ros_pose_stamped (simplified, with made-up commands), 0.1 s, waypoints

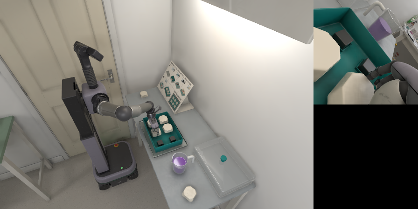R 395 -329 56, 0 0 -100, -2 -100 0, 42, tips 13 2 105, 13 75 106, 6 38 52, -9 36 47. Base. Camera 132 -1125 1099, 24 69 -68, 93 -36 -3
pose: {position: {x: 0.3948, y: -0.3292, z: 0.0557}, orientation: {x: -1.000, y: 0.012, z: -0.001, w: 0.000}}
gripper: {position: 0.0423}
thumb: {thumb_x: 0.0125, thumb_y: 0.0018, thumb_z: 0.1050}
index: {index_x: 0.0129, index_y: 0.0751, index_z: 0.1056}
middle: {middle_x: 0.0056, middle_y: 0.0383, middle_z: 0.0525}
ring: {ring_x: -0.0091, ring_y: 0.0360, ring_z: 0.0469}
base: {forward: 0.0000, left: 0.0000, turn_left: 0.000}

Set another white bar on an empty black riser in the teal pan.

pose: {position: {x: 0.3948, y: -0.3292, z: 0.0757}, orientation: {x: -1.000, y: 0.012, z: 0.000, w: 0.001}}
gripper: {position: 0.0487}
thumb: {thumb_x: 0.0126, thumb_y: -0.0029, thumb_z: 0.1047}
index: {index_x: 0.0127, index_y: 0.0802, index_z: 0.1054}
middle: {middle_x: 0.0056, middle_y: 0.0374, middle_z: 0.0534}
base: {forward: 0.0001, left: 0.0004, turn_left: 0.000}
